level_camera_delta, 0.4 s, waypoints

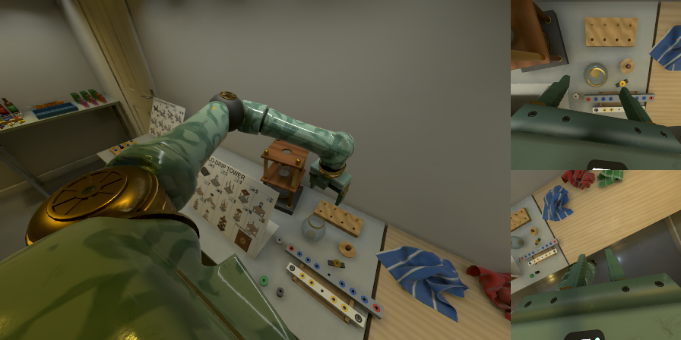R 484 203 -202, 30 92 24, 62 0 -78, 34. L 240 439 396, 17 97 14, 63 1 -78, 90. Base. Head 51 40. Camera 705, 0 65 76, 100 0 0

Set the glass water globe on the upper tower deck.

R500500500 L501653488500501498500
